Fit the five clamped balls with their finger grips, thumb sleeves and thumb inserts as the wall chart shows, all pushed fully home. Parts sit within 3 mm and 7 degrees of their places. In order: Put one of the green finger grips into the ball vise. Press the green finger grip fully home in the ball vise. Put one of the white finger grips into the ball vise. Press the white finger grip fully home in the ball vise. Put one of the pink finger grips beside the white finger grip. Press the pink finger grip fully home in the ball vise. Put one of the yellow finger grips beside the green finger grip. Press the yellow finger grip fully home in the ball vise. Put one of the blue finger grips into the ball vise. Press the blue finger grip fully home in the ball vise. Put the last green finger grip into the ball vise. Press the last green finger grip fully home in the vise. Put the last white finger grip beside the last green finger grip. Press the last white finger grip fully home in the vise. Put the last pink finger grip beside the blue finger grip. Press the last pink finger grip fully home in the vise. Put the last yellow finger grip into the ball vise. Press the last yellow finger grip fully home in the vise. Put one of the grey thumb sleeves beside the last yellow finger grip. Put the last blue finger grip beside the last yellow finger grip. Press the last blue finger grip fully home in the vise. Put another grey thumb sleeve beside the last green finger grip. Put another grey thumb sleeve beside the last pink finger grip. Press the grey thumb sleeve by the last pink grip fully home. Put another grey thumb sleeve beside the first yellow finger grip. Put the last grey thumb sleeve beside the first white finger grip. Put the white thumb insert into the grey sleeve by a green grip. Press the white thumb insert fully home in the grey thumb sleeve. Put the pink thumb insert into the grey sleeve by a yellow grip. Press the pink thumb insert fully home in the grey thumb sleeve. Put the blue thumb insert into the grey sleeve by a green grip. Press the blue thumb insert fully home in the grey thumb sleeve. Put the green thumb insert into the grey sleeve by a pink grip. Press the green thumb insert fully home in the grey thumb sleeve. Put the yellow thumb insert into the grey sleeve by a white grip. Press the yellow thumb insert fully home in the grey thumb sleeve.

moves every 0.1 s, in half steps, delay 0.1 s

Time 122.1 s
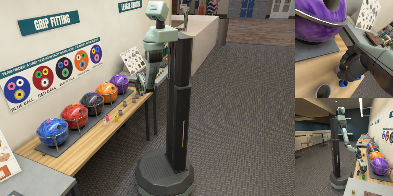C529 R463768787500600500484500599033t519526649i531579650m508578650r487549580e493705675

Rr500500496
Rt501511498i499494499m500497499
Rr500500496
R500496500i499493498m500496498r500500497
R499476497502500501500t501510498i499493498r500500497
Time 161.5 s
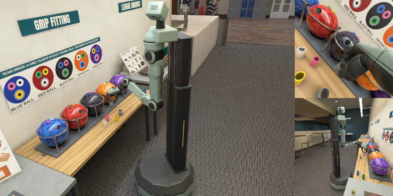C529 R405743682481598509403480516029t519532648i530581650m508581650r487552567e506719623

R448464412504502515500
R445466413504502515500
R446468416504502515500
R448470417506502516500
R447470418505502518500
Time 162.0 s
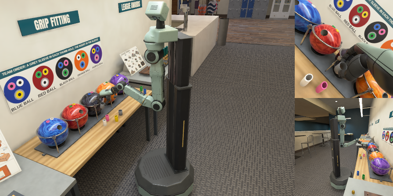C529 R389733658470594515407467518029t519532648i530581650m508581650r487552567e511719622

R446470418504504520500
R445474415506504520500
R443476414508504521500
R443476414509504524500
R444478417509502524500
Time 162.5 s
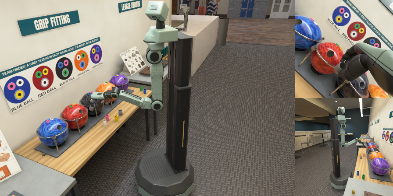C529 R373725635453585524416449519030t519532648i530581650m508581650r487552567e508719624

R449486434506502520500
R458496457502502514500
R474500479501500507500
R489502495
R497502501
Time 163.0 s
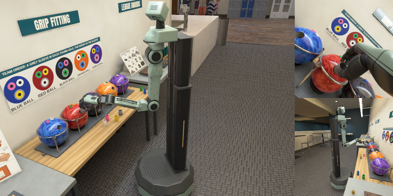C529 R361722622443577528424437518030t519532648i530581650m508581650r487552567e499719623

hold
R500500500499500502500
hold
hold
R501500503
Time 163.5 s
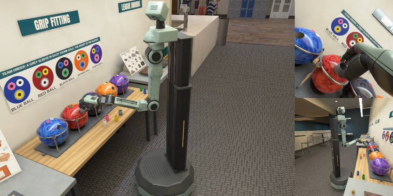C529 R361722622442577528425437518030t519532648i530581650m508581650r487552567e499719623

hold
R499502502499498502500
R497506503498496504500
R494510504498498504500
R491506505500498504500
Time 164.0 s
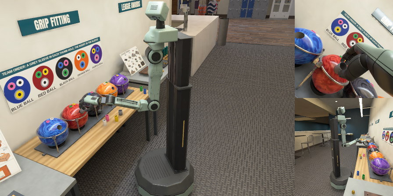C529 R360723623441576526425436517030t519532648i530581650m508581650r487552567e500719623

R492504503502500505500
R497508501505500509500
R500510500506500511500
R500510500504500511500
hold
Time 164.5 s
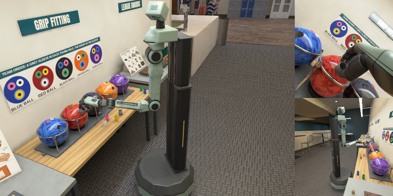C529 R359725623434570529431429514030t519532648i530581650m508581650r487552567e502719624

hold
hold
R497508503506500507500t500508499i500495499m500495499
R496518505509500515500t500503500i500498500m500498500
R494522504508500517500t500500499i500501500m500501500
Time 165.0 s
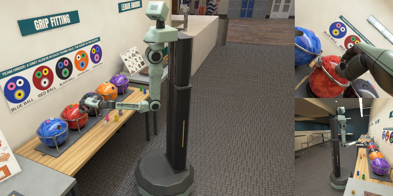C529 R358727624431566531434426512030t519532649i531581650m508581650r487552567e503719624

R487522505506500511500t500500499
R481520507i500501500m500501500
R487512505t500499500i500501500m500501500
Rt500497501i500503500m500503500
Rt500497500
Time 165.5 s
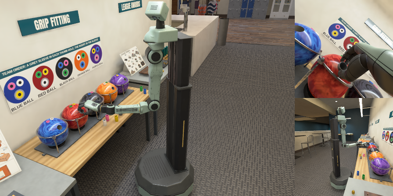C529 R355731625427560533439421510034t519530648i531583650m508583650r487552567e501719624

hold
R503498499r500498504
R503494497r500497507
R496484498t500500501i500499500r500497508
R486478502r500499507
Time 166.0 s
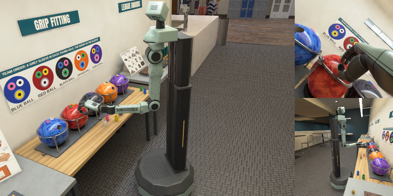C529 R355729625427560533439421510039t519528648i531586650m508585650r487549574e501719624

R482488505r500500505
R487500505t501500500
R494504504r500500502
hold
Rt501500500
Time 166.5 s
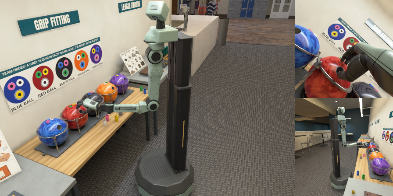C529 R353728625427560533439421510038t519527649i531585650m508585650r487549579e499719623

R497504503
R500504504t501499500i500501500m500501500
R516498514498500495500t501495500i500505500m500504500
R533492524494500489500t500491500i500507500m500506500
R541490530491500485500t500494500
R541494535493500481500
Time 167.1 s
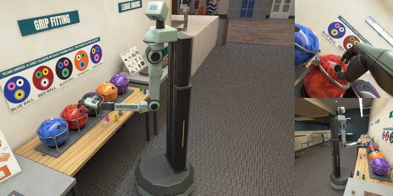C529 R358727629431566531434426512049t520522649i531590650m508590650r487549580e504719624

R536498536493500481500
R536502541492500479500
R542502548490500478500
R547502550489500475500
R557508557488500473500
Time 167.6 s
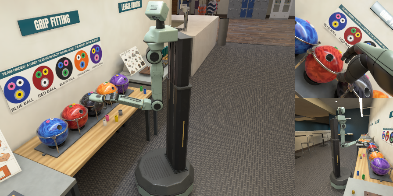C529 R368728639444579525422439517052t520520649i531592650m508591650r487549580e509719624

R565514565487500470500
R568520567487500470500
R570526563489502471500
R571536561490502473500
R569542560491502476500
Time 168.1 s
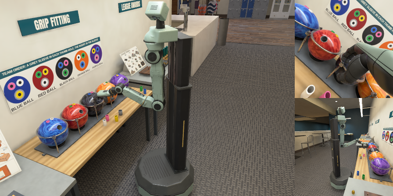C529 R389734658469594513408467523052t520520649i531592650m508591650r487549580e513719621

R570546559490502478500
R570550559491502481500
R569552556493502481500
R568554553494504480500
R564556552493504481500
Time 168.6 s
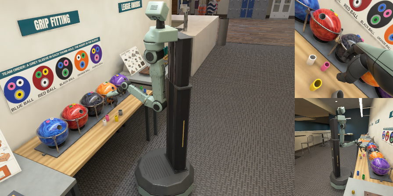C529 R408746672486599506404485525052t520520649i531592650m508591650r487549580e514719618

R561556550492502483500
R548550540495502487500
R532542526498502490500
R516526512499500493500
R505510504
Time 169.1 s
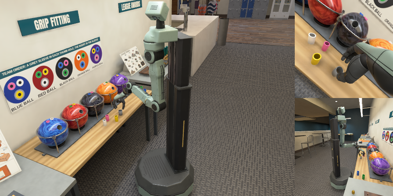C529 R423760683498600499404499527052t520520649i531592650m508591650r487549580e511719617

R499504502
R498502499
hold
hold
R500514500t500503500i500498500m500499500
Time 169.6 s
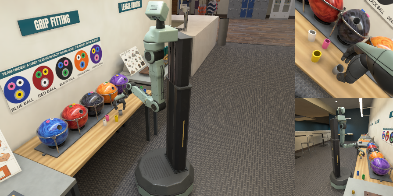C529 R424762683500600499404500527052t520520649i531592650m508591650r487549580e511719618

R499526502503500499500t500506500i500495500m500495500
R499528502t500506500i500494500
R500522500500500500500t500505500i500494500m500495500
R501512498t500504500i500494500m500495500
R500504500i500494500m500495500
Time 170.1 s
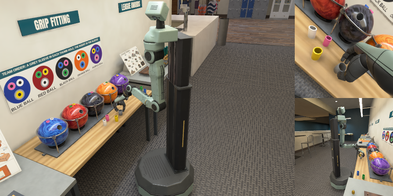C529 R423767684501600500404500527040t520527649i531586650m508586650r487549580e511719617

R500502500t499503500i500494500m500495500
Rt499504500i500494500m500495500
Rt500499500i500499500m500494500
Rt501504499i500497499m500498499
Rt501509498i499496498m500498498r500500497
